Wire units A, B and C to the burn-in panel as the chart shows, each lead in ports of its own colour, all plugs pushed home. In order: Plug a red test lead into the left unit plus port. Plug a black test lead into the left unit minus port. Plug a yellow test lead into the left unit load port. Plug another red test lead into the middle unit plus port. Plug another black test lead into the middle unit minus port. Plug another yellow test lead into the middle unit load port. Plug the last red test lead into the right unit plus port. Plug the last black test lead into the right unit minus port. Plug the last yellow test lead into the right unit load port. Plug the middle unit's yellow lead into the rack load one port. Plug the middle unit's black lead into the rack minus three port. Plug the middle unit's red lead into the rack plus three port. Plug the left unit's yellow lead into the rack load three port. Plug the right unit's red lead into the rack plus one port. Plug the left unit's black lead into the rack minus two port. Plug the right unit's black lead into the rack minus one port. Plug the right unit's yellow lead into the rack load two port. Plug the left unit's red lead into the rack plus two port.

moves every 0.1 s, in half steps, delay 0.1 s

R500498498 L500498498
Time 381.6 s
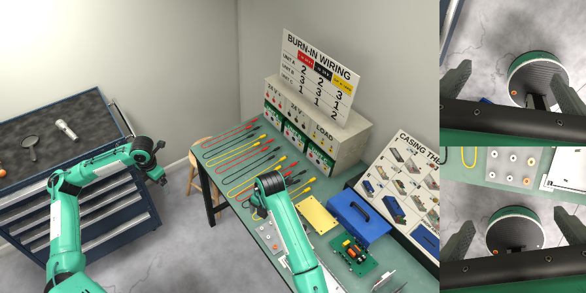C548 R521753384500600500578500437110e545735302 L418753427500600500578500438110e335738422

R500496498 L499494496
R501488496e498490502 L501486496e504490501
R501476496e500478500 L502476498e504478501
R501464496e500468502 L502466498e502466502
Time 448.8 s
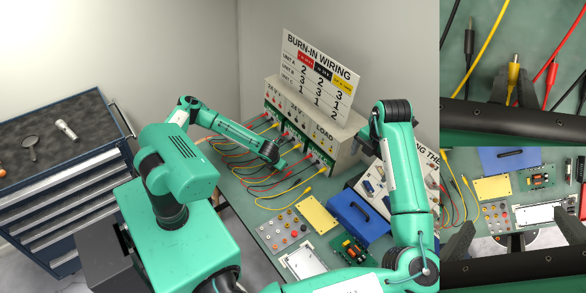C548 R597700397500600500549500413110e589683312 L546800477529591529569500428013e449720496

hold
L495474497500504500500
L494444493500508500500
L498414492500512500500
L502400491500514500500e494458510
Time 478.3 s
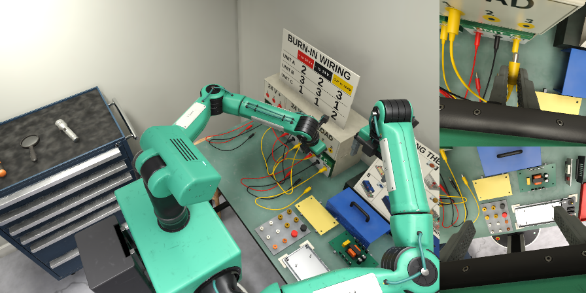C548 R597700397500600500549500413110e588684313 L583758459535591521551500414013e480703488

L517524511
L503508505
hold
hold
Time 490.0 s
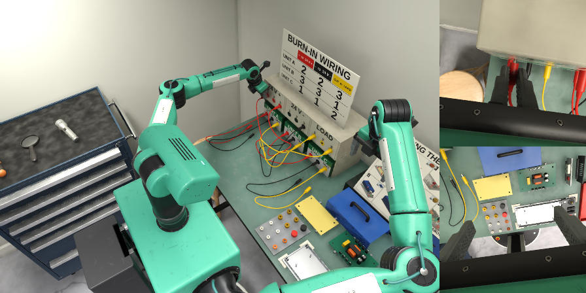C548 R597700397500600500549500413110e588684313 L537760560535592520550500414011e438703501

hold
hold
L504498501
L500498498502500498515
L500498498502500498508
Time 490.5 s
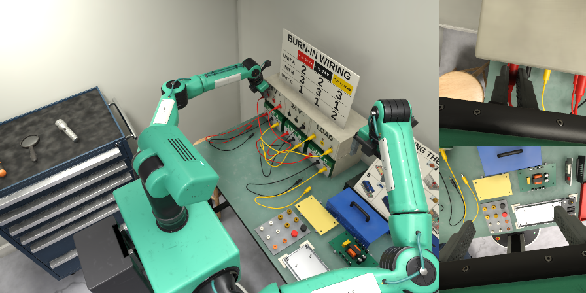C548 R597700397500600500549500413110e588684313 L537760560535591521550500414013e438703501

hold
hold
L495490495
L488474490
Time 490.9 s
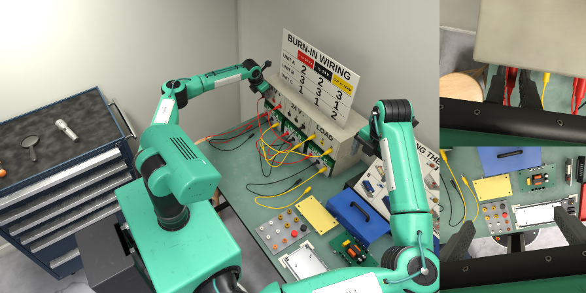C548 R597700397500600500549500413110e589684313 L537760560536591521550500414019e437703501

L477458480500500502500
L463460459496500509500e470476502
L449472435491500516500
L442486419488500521500
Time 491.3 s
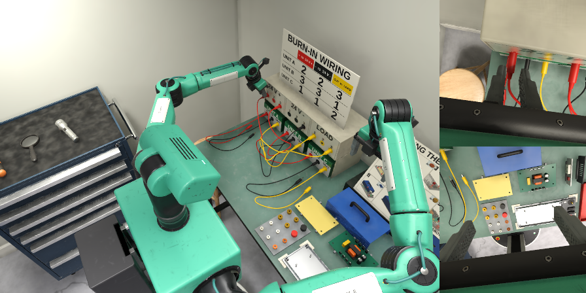C548 R597700397500600500549500413110e588684313 L532754555532593519551501414019e429699502

L438496411485500524500
L437500409485500526500
L440500413485500526500
Re499500506 L449500427486500521500e485492499
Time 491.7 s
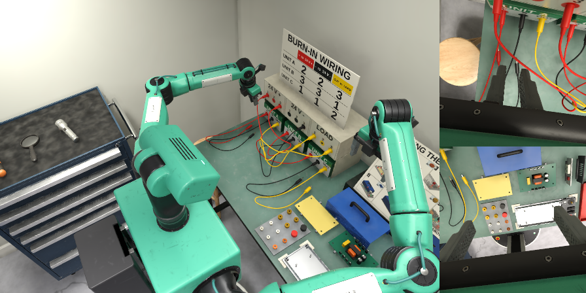C548 R597700397500600500549500413110e588684313 L519753537516598511551501414019e421698501

L462498445489500517500
L479498468
L493498485
hold
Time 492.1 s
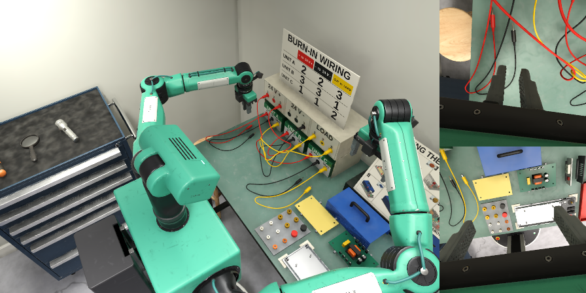C548 R597700397500600500549500413110e588684313 L512753527507600505551501414019e419697501

hold
L516516509503496495481
L532540518508490490500
L530568516513484483500
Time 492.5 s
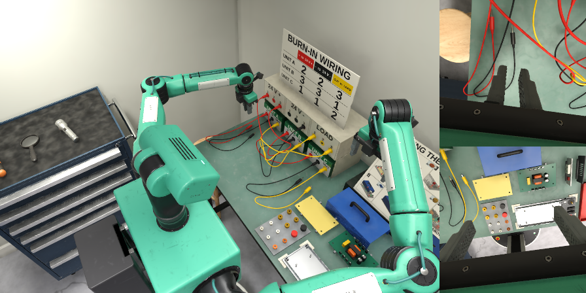C548 R597700397500600500549500413110e588684313 L516758530510599507553501416000e421698501

L520588508516482478500
L505600503518480478500
L500604498518480478500e487528497
L499602496516480478500e493524497
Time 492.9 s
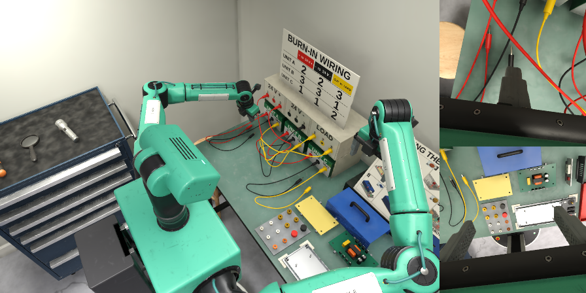C548 R597700397500600500549500413110e588684313 L518778531522595521565502424000e418704501

L499594496514482481500
L499578496510490488500
L497558497
L498530498
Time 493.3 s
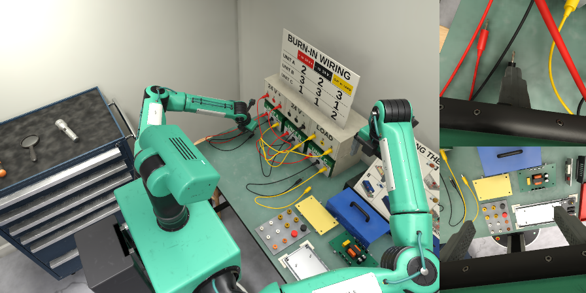C548 R597700397500600500549500413110e588684313 L519795531528591529571501430000e418709500

L500508498500500498519
L499498496
hold
hold
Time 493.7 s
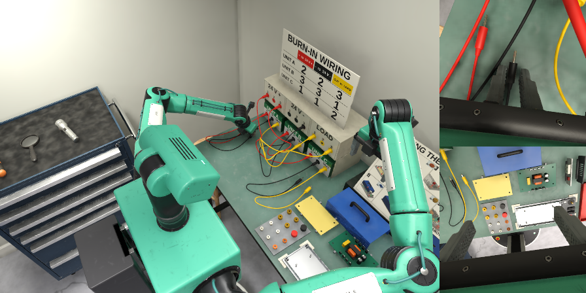C548 R597700397500600500549500413110e588684313 L518796531529591529571500430019e418710500

hold
L500506498
L500514498
L499516496
L500512498
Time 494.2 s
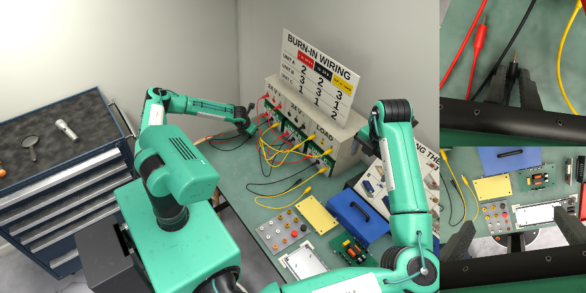C548 R597700397500600500549500413110e588684313 L518799531529591529571500430019e419711500

L500506498
hold
hold
L500502498500500500488
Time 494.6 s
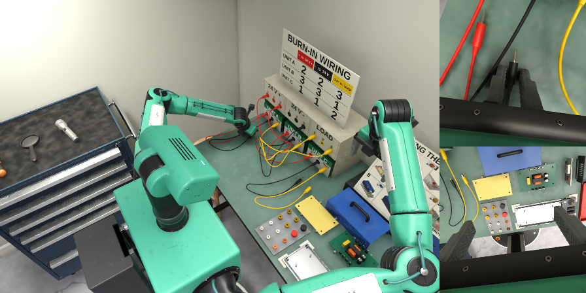C548 R597700397500600500549500413110e588684313 L519800531529591529571500430019e419711500

hold
hold
hold
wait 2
L478494476
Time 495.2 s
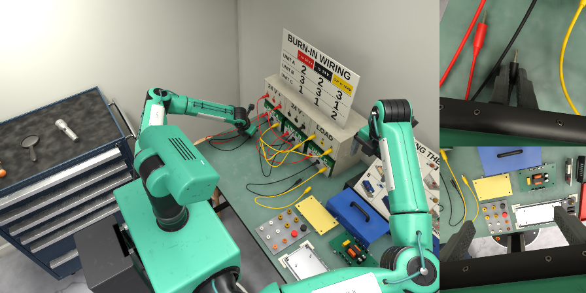C548 R597700397500600500549500413110e588684313 L518800532529591529571500430011e419711500

L460482455
L455454452500506500500
L465426461500510500500
L478402476500514502500
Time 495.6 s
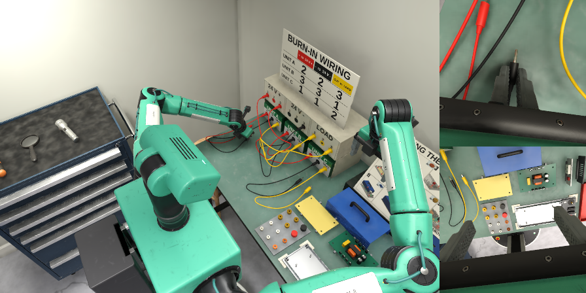C548 R597700397500600500549500413110e588684313 L512794524530591529569500428011e408707499

L491388486500518502500
L498382492500520500500
L498384492500520500500
L508394488500520500500e492476500
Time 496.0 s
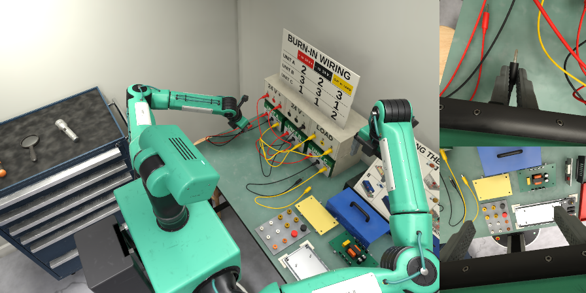C548 R597701397500600500549500413110e588684313 L509771521533591525560500420011e400701497

L523410483500518500500
L546434478500512500500
L567458471
L589478465
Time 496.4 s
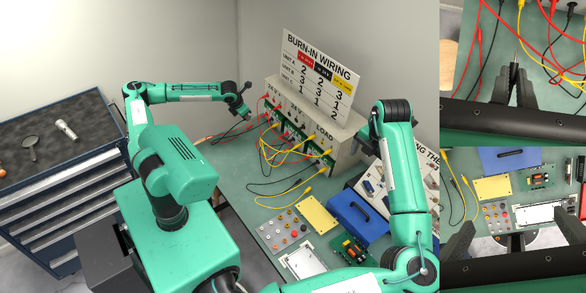C548 R597700397500600500549500413110e588684313 L516755518536591521550500414011e406699499

L600492460
L606500459e611504513
L606500459e612502507
L603506464e613504500
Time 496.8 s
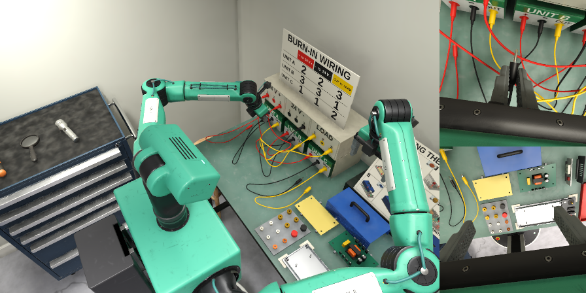C548 R597700397500600500549500413110e589683313 L537754510535591521551500414011e428700502

L594516472e599512495
L570526491e580512493
L544532505
L518522508
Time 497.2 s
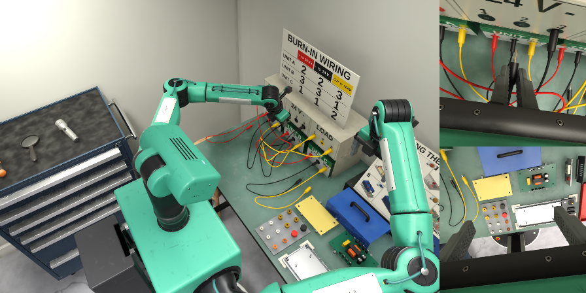C548 R597701397500600500549500413110e588684313 L555759507535591521551500414011e444702501

hold
hold
hold
L500498498
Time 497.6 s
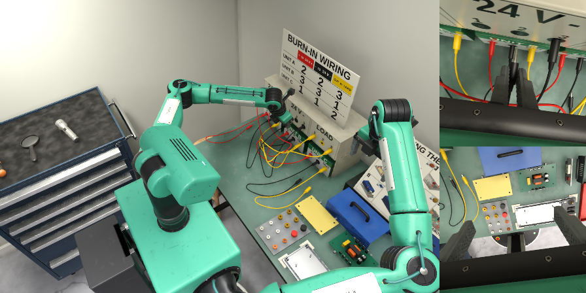C548 R597700397500600500549500413110e588684313 L556761508536591521551500414011e444702501

hold
hold
hold
L502496498
L511494504
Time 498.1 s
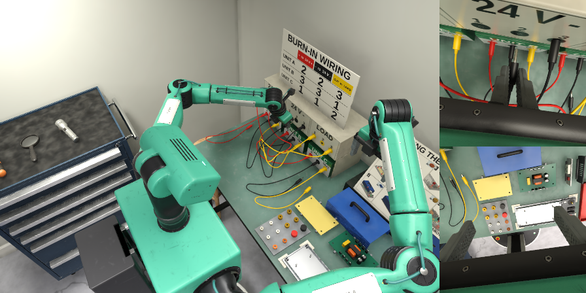C548 R597700397500600500549500413110e588684313 L556761508536591521551500414011e444702501

L521494510
L523496511
L520496508
L518496508
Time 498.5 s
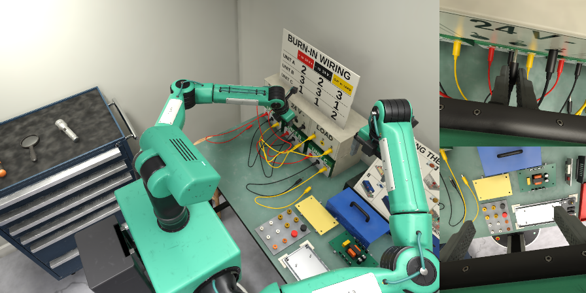C548 R597701397500600500549500413110e588684313 L560760510535591521551500414011e449703500

L518496508
L523498511
L525498513
L518498508
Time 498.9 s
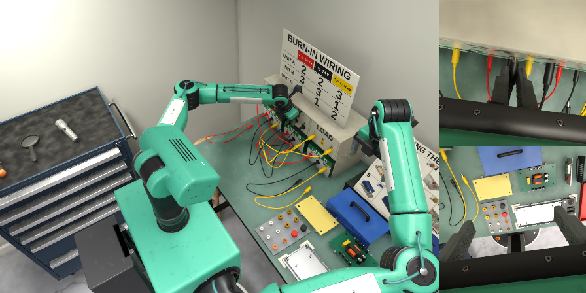C548 R597700397500600500549500413110e588684313 L564760512535591521551500414011e453703499

L511498506
hold
hold
L504498501
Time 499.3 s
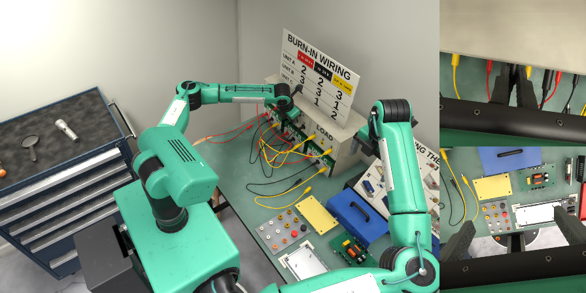C548 R597700397500600500549500413110e588684313 L565760513534592520550500414011e454703499

L500498500502500498514
L500498498502500498508
hold
L497498497
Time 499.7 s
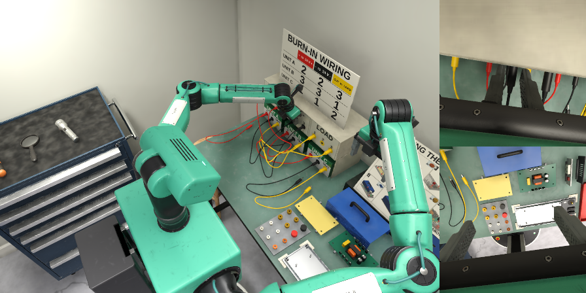C548 R598701397500600500549500413110e588684313 L565760513535591521550500414019e453703499

L495492495
L485472489
L478452476
L481458441495500507500e500480500
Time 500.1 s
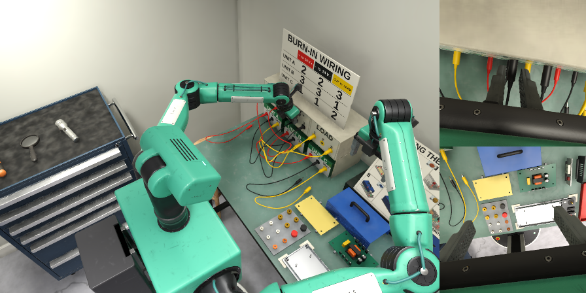C548 R597700397500600500549500413110e588684313 L563755511535591521550500414019e450702500

L488478404493500514500e523482495
L494494385490500519500e545486490
L497500380490500519500
L497498380490500519500
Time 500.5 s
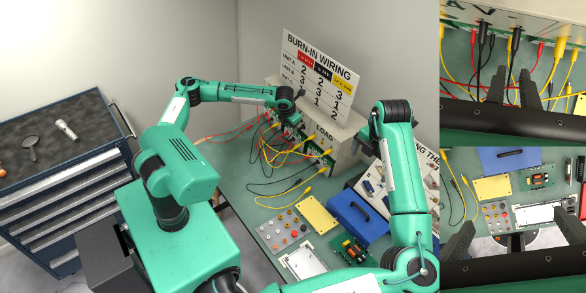C548 R597701397500600500549500413110e588684313 L561753489525596515551500414019e456699498

L494498378490500519500
L494500378488500519500
L497500382488500519500e562496476
L497500400491500516500
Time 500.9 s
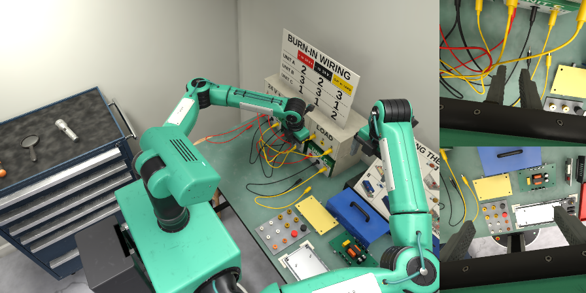C548 R597700397500600500549500413110e588684313 L560754465512599507551500414019e467698494

L498498425494500511500
L497500458495500507500
L497498484
hold
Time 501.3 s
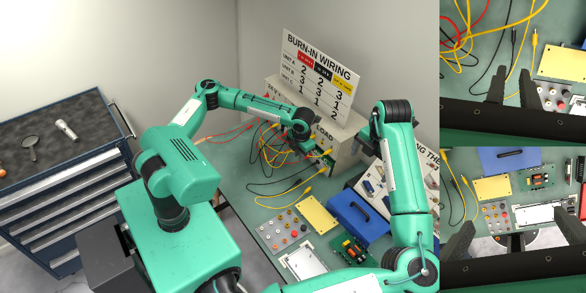C548 R597701397500600500549500413110e588684313 L560754454506600504551500414019e473698492

hold
hold
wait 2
L498498500
hold
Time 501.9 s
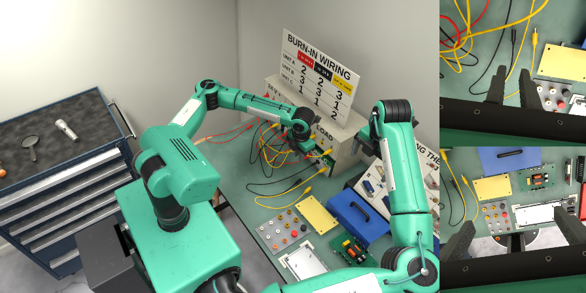C548 R597700397500600500549500413110e588684313 L560754455506600504551500414019e473698492

L498498498
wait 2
L516518507505498495481
L530542516510494488500
L528570514512492481500
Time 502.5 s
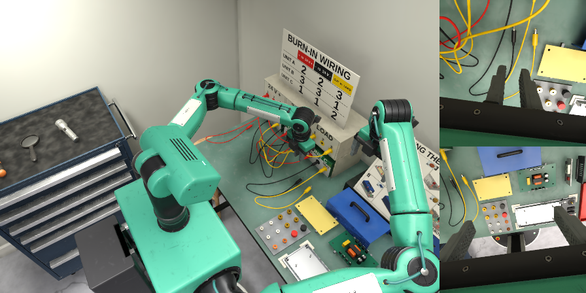C548 R597700397500600500549500413110e588684313 L562756456509599506552501414004e474700491

L516588509514490479500
L505600503515490476500e492546500
L500602500515488476500e493548497
L498600498513490477500e498554492
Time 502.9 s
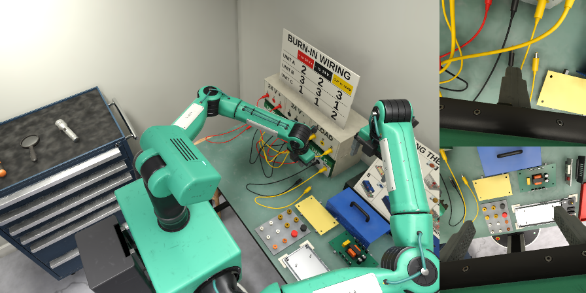C548 R597700397500600500549500413110e588684313 L566775458523596518558501418000e472709491

L497594497512492481500e500556490
L498576498510494488500e502546489
L498558498e504532491
L500530498500500498500
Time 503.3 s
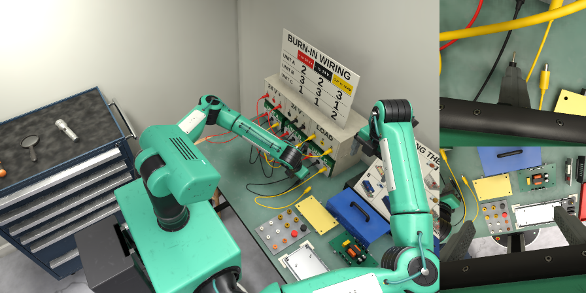C548 R597701397500600500549500413110e588684313 L566794458532591526563501422000e472718489

L497508497500500500519
hold
hold
L500498500
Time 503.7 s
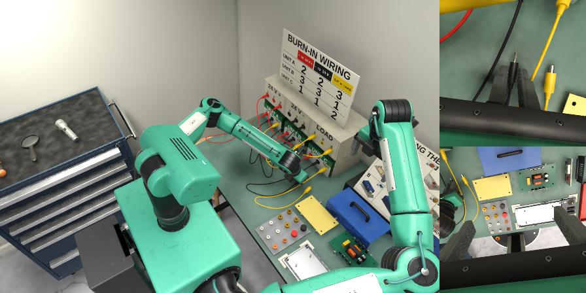C548 R597700397500600500549500413110e588684313 L566796458532591526563501422019e472719489

L500500500
L500508498
L499514496
L498516498
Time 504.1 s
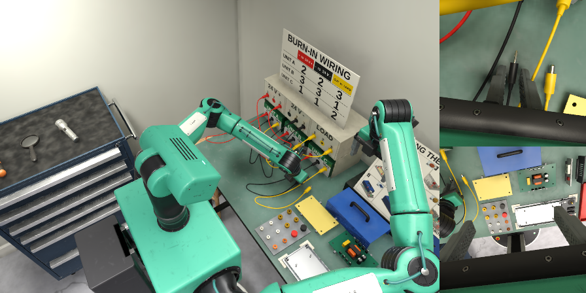C548 R597700397500600500549500413110e588684313 L566798458532591526563501422019e473720489

L498514500
hold
hold
L500502498500500500488
